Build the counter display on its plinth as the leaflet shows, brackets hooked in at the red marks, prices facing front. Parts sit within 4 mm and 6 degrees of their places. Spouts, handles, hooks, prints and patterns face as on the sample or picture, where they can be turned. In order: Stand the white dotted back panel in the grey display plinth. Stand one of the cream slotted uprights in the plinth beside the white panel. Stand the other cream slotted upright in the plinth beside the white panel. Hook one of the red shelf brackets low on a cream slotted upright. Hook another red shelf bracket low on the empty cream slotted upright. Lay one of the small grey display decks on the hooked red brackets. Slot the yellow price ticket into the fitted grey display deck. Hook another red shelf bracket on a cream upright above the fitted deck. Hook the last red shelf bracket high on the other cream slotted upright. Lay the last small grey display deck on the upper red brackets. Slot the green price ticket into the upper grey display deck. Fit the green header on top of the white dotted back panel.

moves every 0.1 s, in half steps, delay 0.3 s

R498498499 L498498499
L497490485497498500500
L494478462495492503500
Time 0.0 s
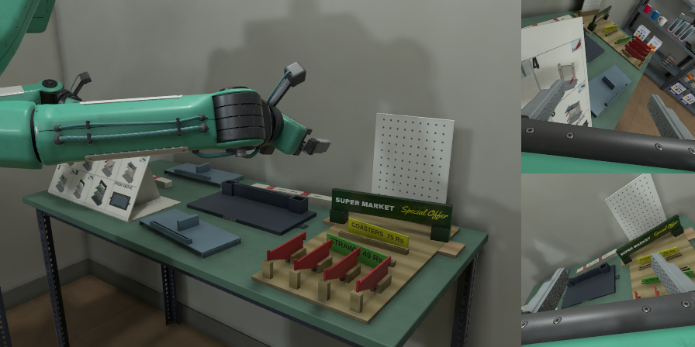C517 R517542457544524586577540449110e402526392 L402561566587537466478467408110e280540527

L493466438491488505500
L489456420488486506500
L488452412488486506500
L488450412487486507500
L488452414487486507500
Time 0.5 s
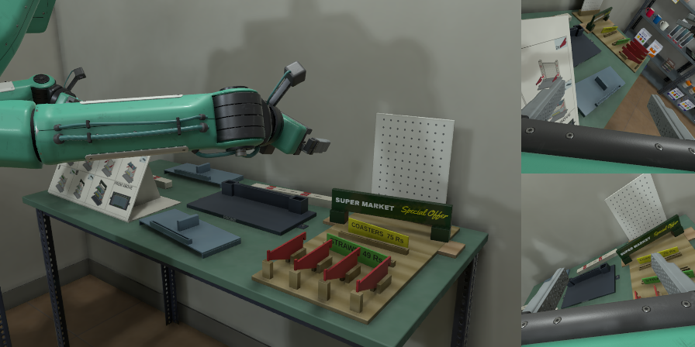C517 R517542457544524586577540449110e402526392 L400555555588538470486461409110e276538518

L490454419488486506500
L492460430491488505500
L493468444492490504500
L493480467495494503500
L496490486
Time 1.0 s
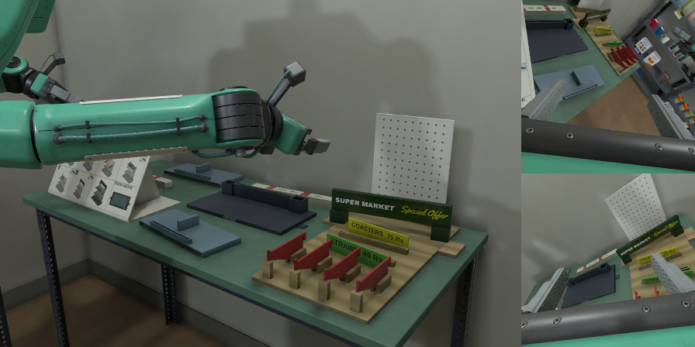C517 R517542457544524586577540450110e402526392 L398543533589541477500451413110e271533496

L498498499
hold
hold
hold
B501499499
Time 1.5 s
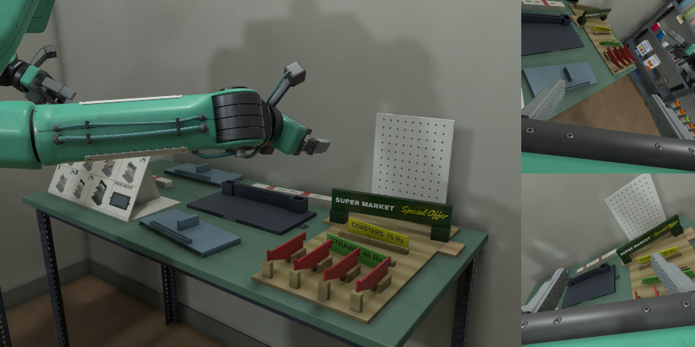C517 R517542457544524586577540450110e402526392 L397540529588542479503449414110e271531490

B508494494
B520484484
B532474474
B540468468
B542466467
B539468469
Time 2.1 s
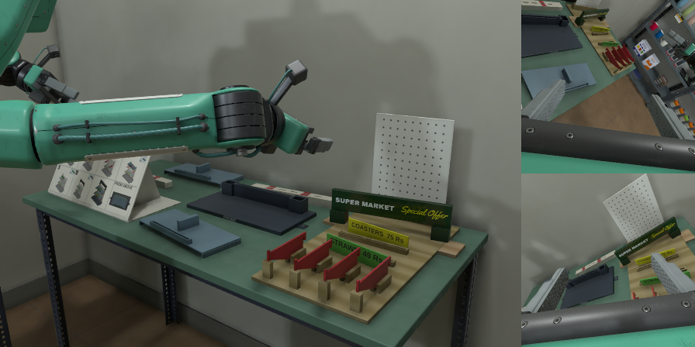C517 R520541454547524585575539447110e408526393 L403540529588541476500449414110e281531497

B530475475
B518485485
hold
hold
hold
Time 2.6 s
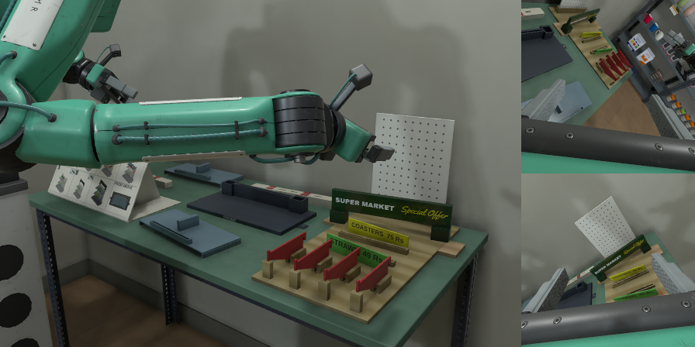C517 R545543444555525580569540440110e421526395 L436541532585542467492449414110e305530511

hold
hold
hold
hold
hold
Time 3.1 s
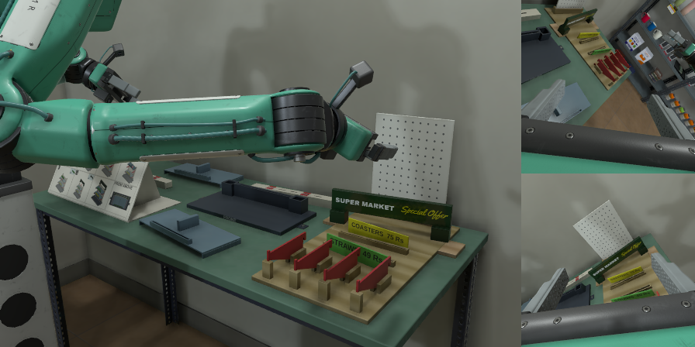C517 R543542444556524579569540439110e421526395 L434540531585541467491449414110e305531511

hold
R512498528495490497460 L479494527508508502500
R529500557490480494460 L462490557516516505500
R544500584484472491460 L447488583523522509500
R547502595483468490460 L441488593524524510500
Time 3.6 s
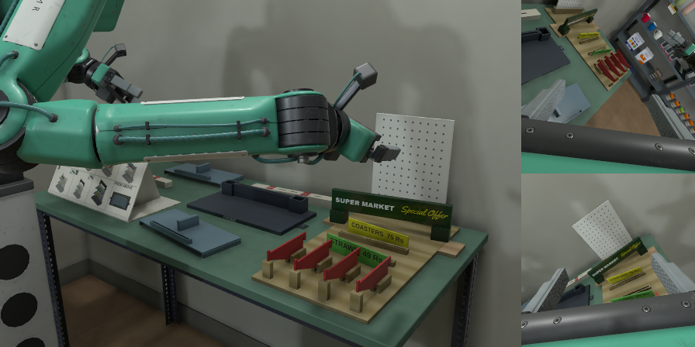C517 R544542444555524580569540440110e423526395 L435540531585542466491449414110e304531513

R547502597483466490471 L434484596525524508500
R548500596481466489500 L433484595525524508500
R549500591481466489500 L432484597525524508500
R545502589481466489500 L433484598525524508500
R544502586483466490500 L433484598525524508500e467442580
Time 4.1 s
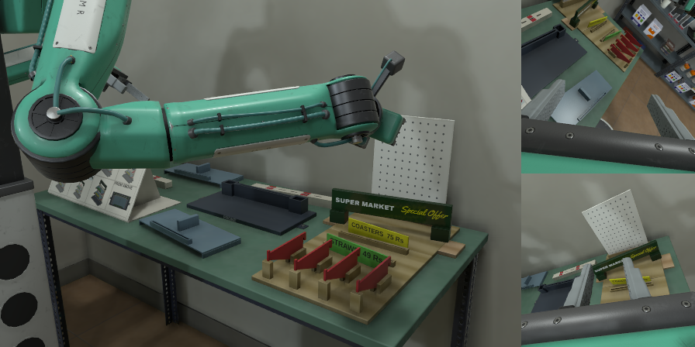C517 R555543466535532588586526457039e452528391 L420536554574555461476467409110e293524544

R544502584483466490500 L433484598523522509500e472444567
R544502579482466487500 L433484598523522509500e475444562
R541502577482466487500 L433484598525522508500e478444554
R538500573483466490500 L432484597525522508500e481446549
R537500571483466490500 L431484598524522510500e484450544
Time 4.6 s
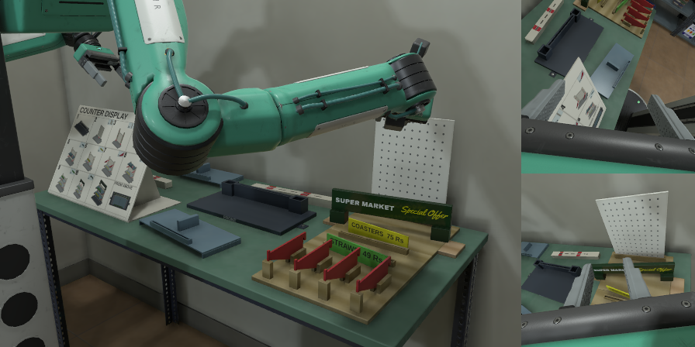C517 R568544490510544589598512483039e485525397 L403532580561569460459485410110e285509565

R535500567481466489500 L431484598524524510500
R535500562481466489500 L432484599525524508500
R535500560483466490500 L433484598525524508500
R534498557484466488500 L436484593525524508500
R531498553482466487500 L446486577521520508500
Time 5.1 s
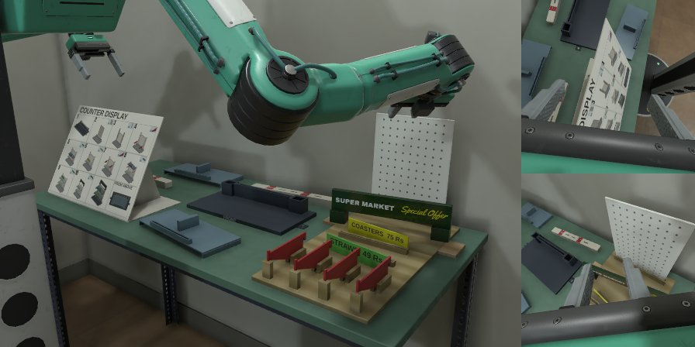C517 R578545509488558581599502513039e512518412 L385528606548581466442500419110e281496576

R531498550482466487500 L459490557517514507500
R528498547483466490500 L477494531
R527498546483466490500
R527500541481466489500
R524500537482466487500
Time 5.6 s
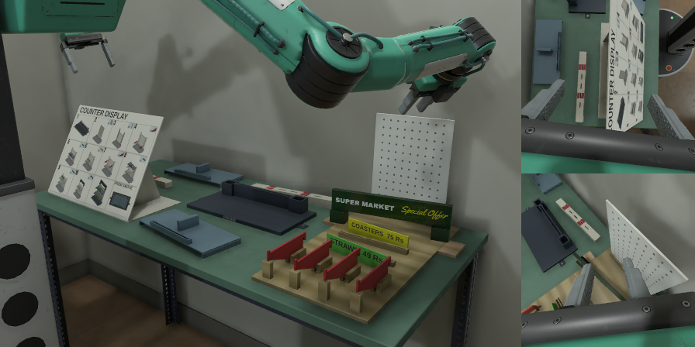C517 R587545524471571564590496544039e529509435 L372524626537589474428510431110e280489582

R521500531484466488500
R517500526484468488500
R512500519486474492500
R507500509490480494500
R502500501493488496500
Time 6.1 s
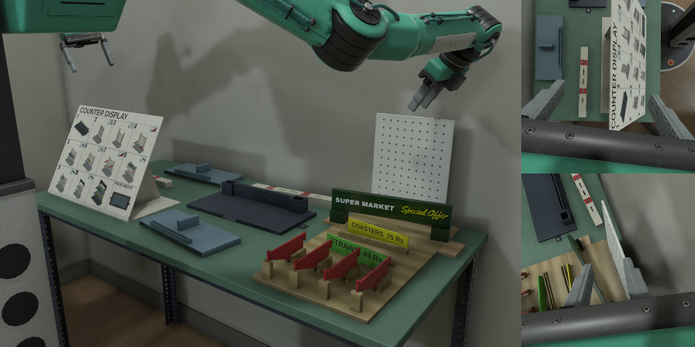C517 R593545535462582542571497570039e538497459 L372524627537589474428510431110e280489582

R499500497498496496500 L498498496
hold
hold
hold
hold
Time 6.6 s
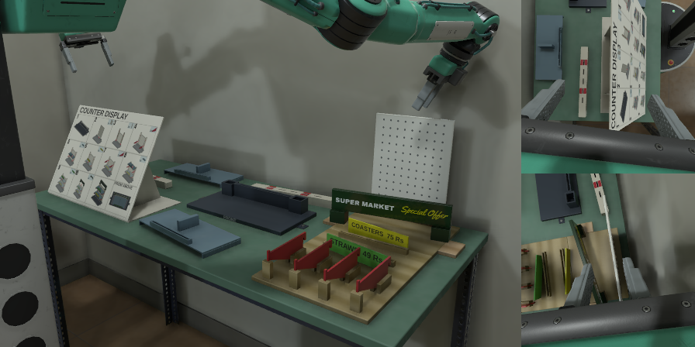C517 R595546537461587532562499579039e540493466 L372524627537589474428510431110e280489582

hold
R497498498 L498496496
hold
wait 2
R492516502
R485536505
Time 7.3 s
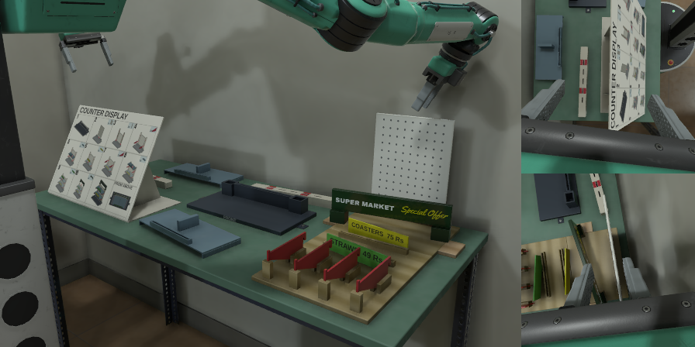C517 R594546537461587532562499578039e540493465 L372524626537589474428510431110e280489581

R480550507502500501500
R482548508
R484542504
R486530504500498500500
R493514500
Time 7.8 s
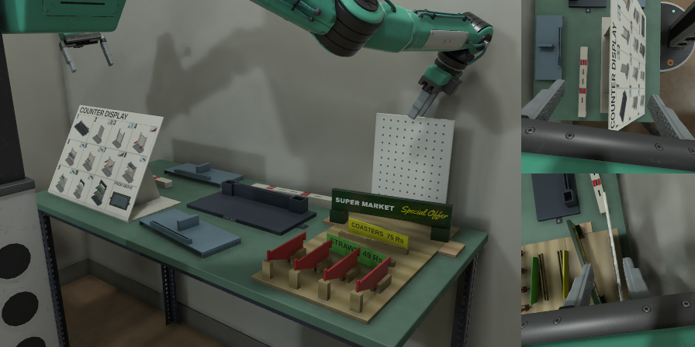C517 R592554539461586532562499578039e537497467 L372524626537589474428510431110e280489581

hold
R499498497
R499498497500500500461
hold
hold
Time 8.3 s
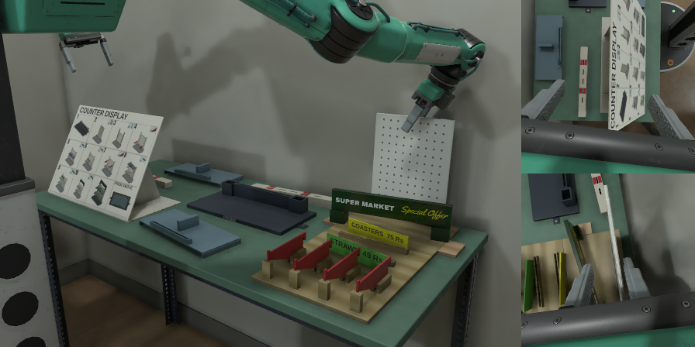C517 R590559540460586532561499579039e536498468 L372524626537589474428510431110e280489581

hold
R498494496500500500500
R496466495
R491438499
R461436514
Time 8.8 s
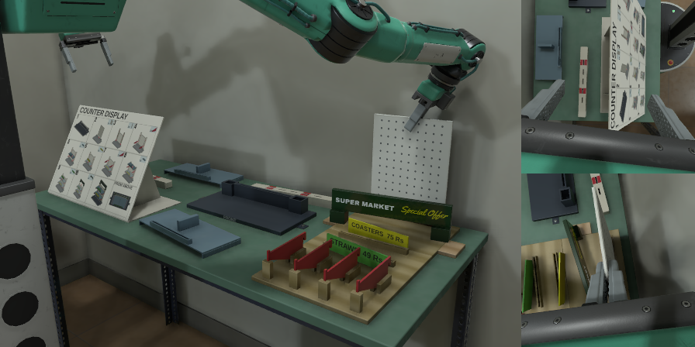C517 R590559540461586532562499579004e536498467 L372524626537589474428510431110e280489581

R426452535
R403468547
R397476553e479534488
R395484552e478532494
R396484550e477530503
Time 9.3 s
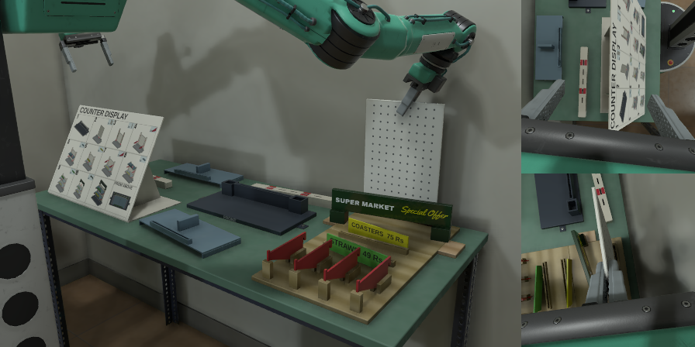C517 R580548544461586532562499579004e534503461 L372524626537589474428510431110e279489581

R397486546e477530507 L499498497
R393486544501500503500e475530511
R393488540e475528511
R392490539
R390494533
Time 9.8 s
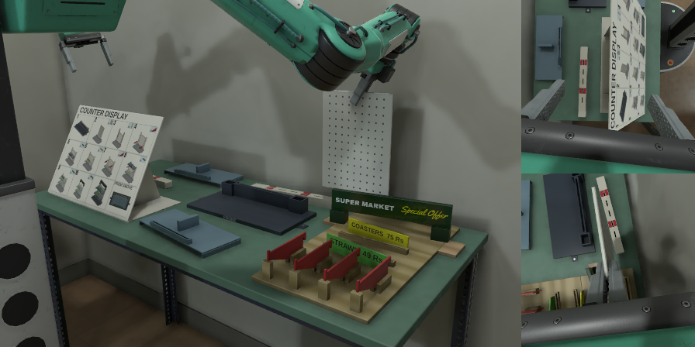C517 R553545557461586532562499579004e528512460 L372524626537589474428510431110e280489582

R390498530
R391502529
R391504531
R394508531
R399510529
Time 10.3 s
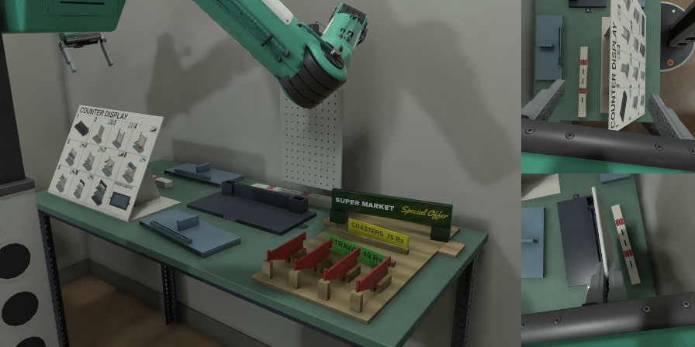C517 R525543567460586532562500578004e520520463 L372524626537589474428510431110e280489582

R419510524
R441510518
R470506508
R488500500
hold
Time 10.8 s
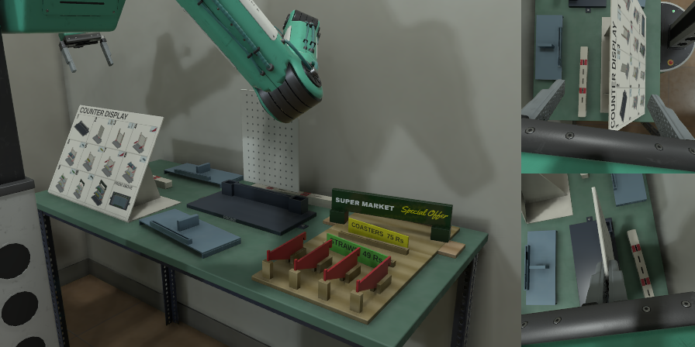C517 R500546575460586532562500578004e512526468 L371524627537589474428510431110e280489582

hold
hold
hold
R502496497
hold
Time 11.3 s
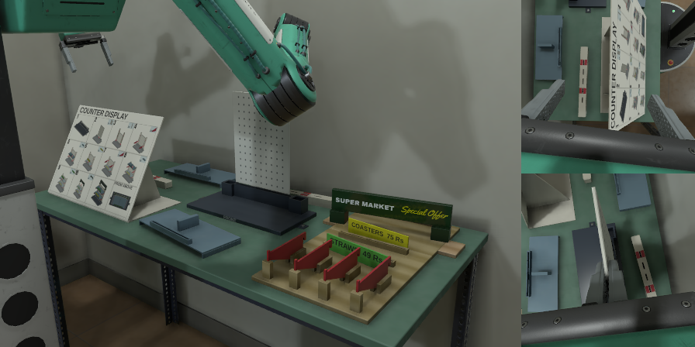C517 R498547576460586532562500579004e511526469 L372524627537589474428510431110e280489582

R503496495
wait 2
R499496497
R501498498
R500502500
R500506500
R500508500
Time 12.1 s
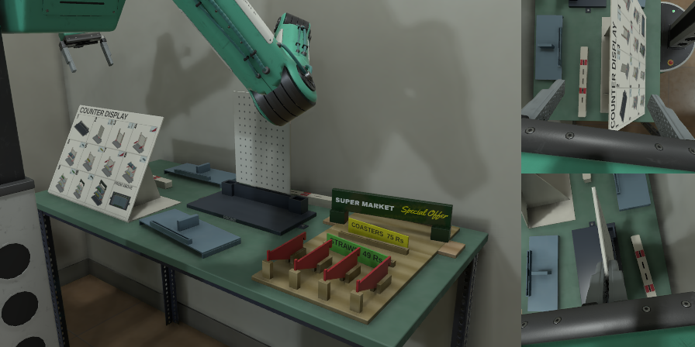C517 R498547576460586532562500579004e511526469 L372524627537589474428510431110e280489582

R503510499
R501510498
R502508497
R500508496
R500508496
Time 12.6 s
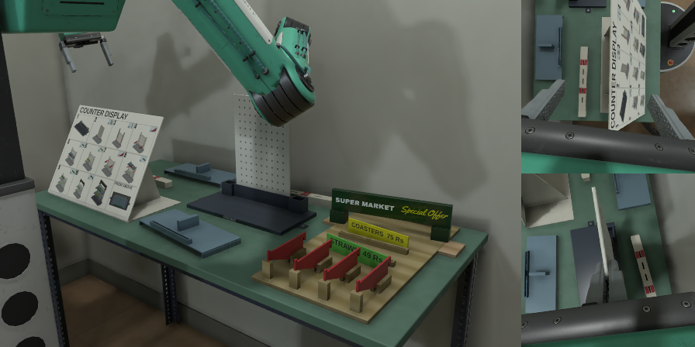C517 R498550576460586532562500579004e511527469 L372524627537589474428510431110e280489582

R499508497
R499508497
R499510497
R500510496
R500508496
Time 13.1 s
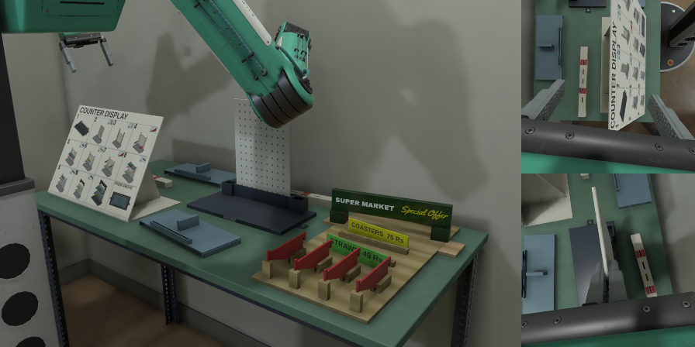C517 R498553576460586532562500579004e510527468 L372524627537589474428510431110e280489582

R500508496
R500508496
R499508497
R499508497
R500508496
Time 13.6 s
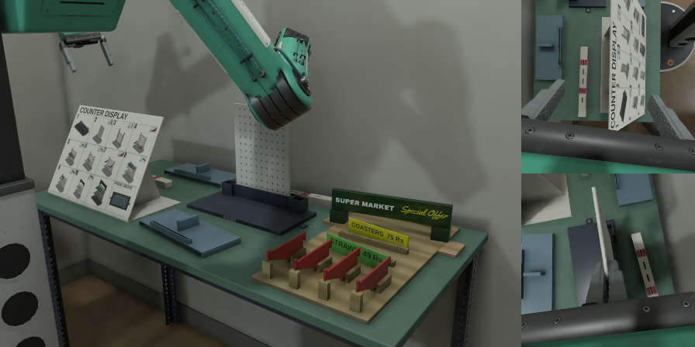C517 R498556576460586532562500579004e509528468 L372524627537589474428510431110e280489582

R500506496
hold
R499500497
R499500497
hold
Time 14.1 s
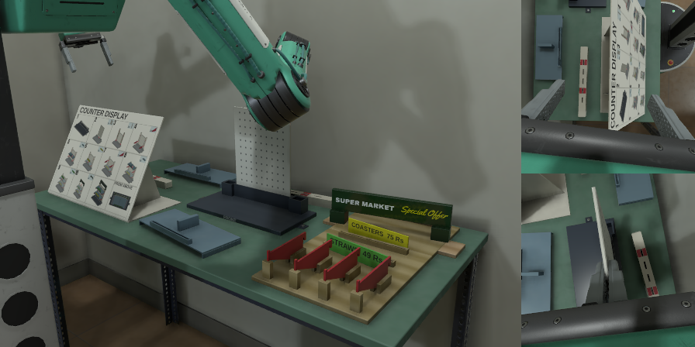C517 R498558576460586532562500579004e508529467 L371524626537589474428510431110e280489582

hold
R499496497
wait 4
R499498497500500500518
hold
hold
hold
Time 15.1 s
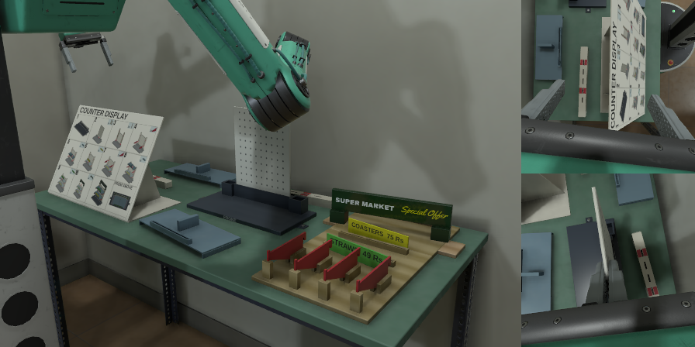C517 R498558576460586532562500579005e508529467 L372524627537589474428510431110e280489582

R504488493 L509504496504506498460
R509462489501496498500 L532518493507514495460
R511448485505488496500 L553530489511522493460
R507456483510478492500 L568540487514530492500
R499474478513470486500 L575544486515534490500
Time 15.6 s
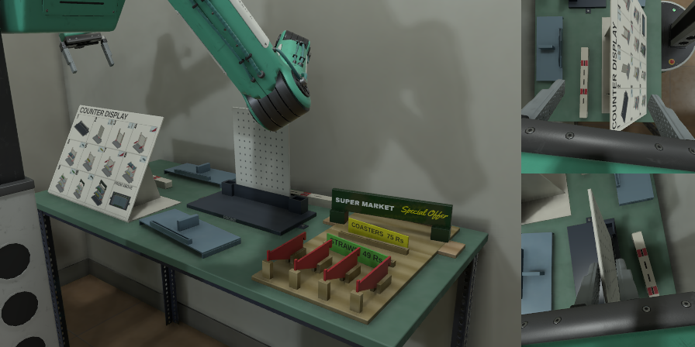C517 R498555575460586532561499579022e509528467 L374526626537589475426513434110e280489583

R491486467514466485500 L575544486516534489460e547534535
R488494458515464486500 L574544488516534489471e555554525
R485502447515464486500 L573544487516534489500
R484510440514466485500 L573544487516536489500
R483516434515466483500 L573544487516536489500
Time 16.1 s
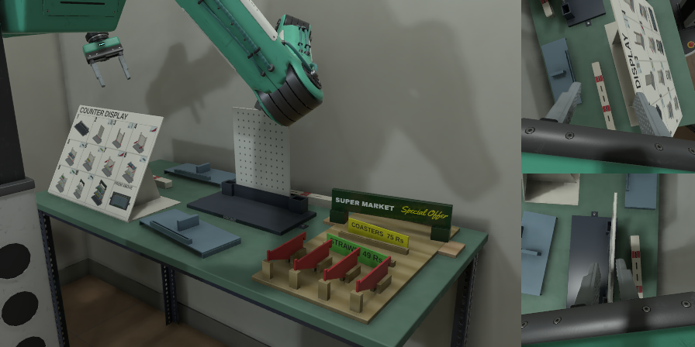C517 R498549569462587531538484591022e514525462 L393538624537590475412526461053e290494592

R480522428514466485500 L573542487518534490500
R478526422514466485500 L572542489518534490500
R477528417514466485500 L570542488515534490500
R477532412514466485500 L567540488515534490500
R475536409512466484500 L567540488515534490500
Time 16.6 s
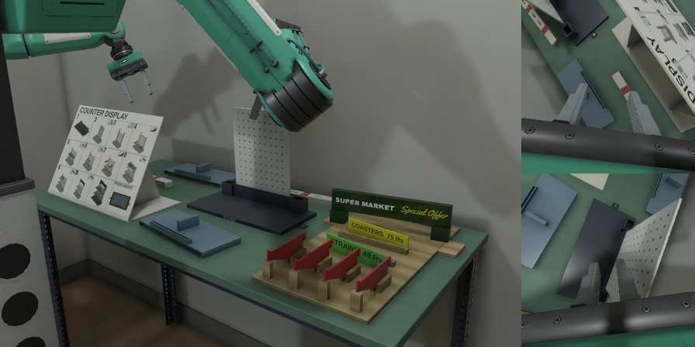C517 R493553552465588531506469595022e516525444 L412550621538590476407537495053e306508595

R474538406513466482500 L566540490516534489500
R473540403513466482500 L564540489516534489500
R473544400512466484500 L564540489516534489500
R471544399512466484500 L563540488515536490500
R471546399512464484500 L563538488515536490500
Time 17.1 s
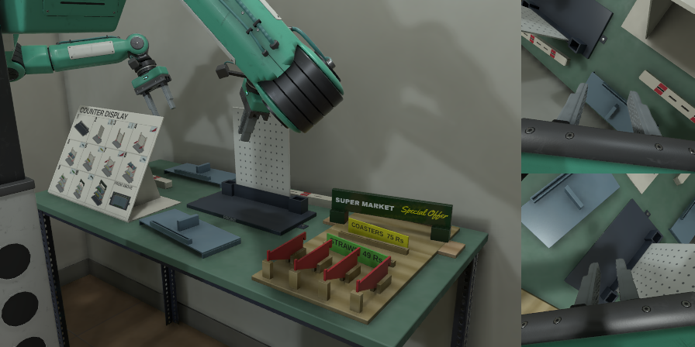C517 R487563529469590532472459587022e515518418 L429561619538589476415544529053e322517597

R470546401512464484500 L562538490516534489500
R471544404512466484500 L561538491516534489500
R473538415509470484500 L559538490515534490500
R478530431507476488500 L557536489515534490500
R483522453504484493500 L557538489516534489500
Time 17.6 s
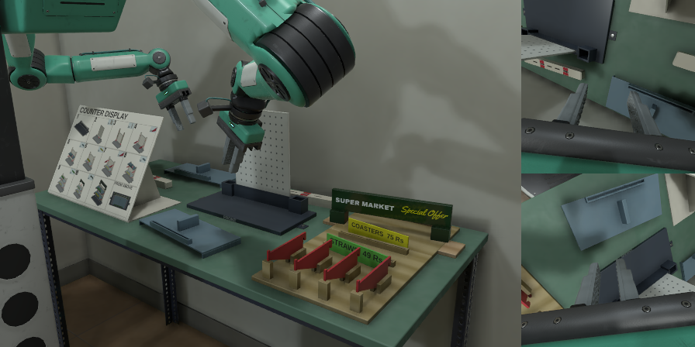C517 R480575503473590533441457569022e514504396 L446572617539589476433545560053e337523597

R493510477 L556536491516534489500
R497502494501498498500 L556536491516534489500
R498498499 L553536492515534490500
L552534491516534489500
L551534488516534489500
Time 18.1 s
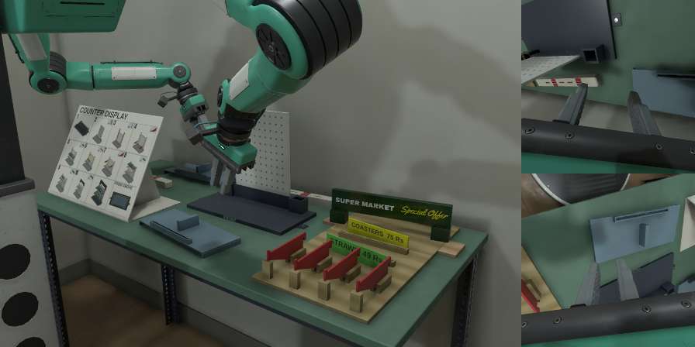C517 R477580493474591534431459559022e514497390 L461582614539589476460540583053e351526597

L549534487516534489500
L548534489516534489500
L547532491516534489500
L546532490515534490500
L546532490516536489500
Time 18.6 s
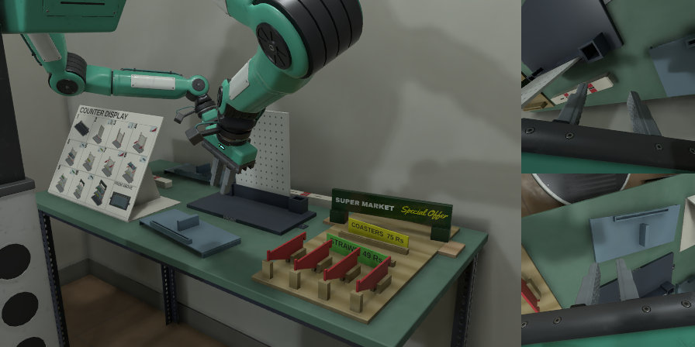C517 R477580493474591534431459559022e514497390 L475591612540588476492530595053e366526595

L541532489516534489500
L540530491514534488500
L538530490514534488500
L536530491516534489500
L530530488515532490500
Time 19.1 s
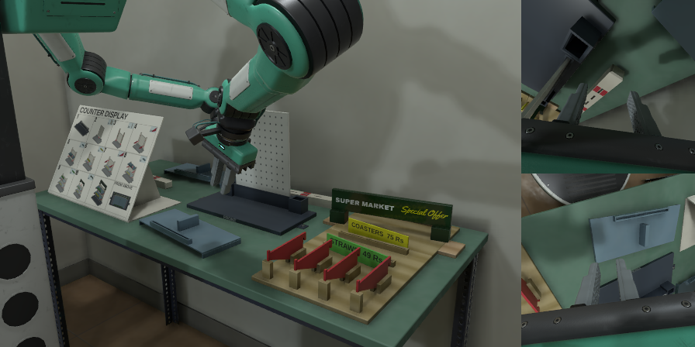C517 R477580493474591534431458559022e514497390 L487600609541588475524516596053e380526593

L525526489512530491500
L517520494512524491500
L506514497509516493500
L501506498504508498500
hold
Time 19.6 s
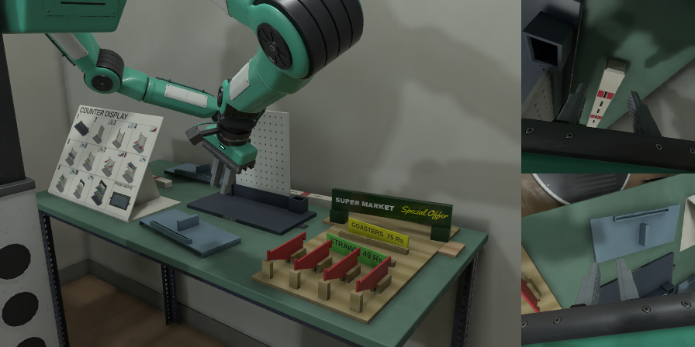C517 R477580493474591534431458559022e514497390 L495608607541587474551502586053e392524589

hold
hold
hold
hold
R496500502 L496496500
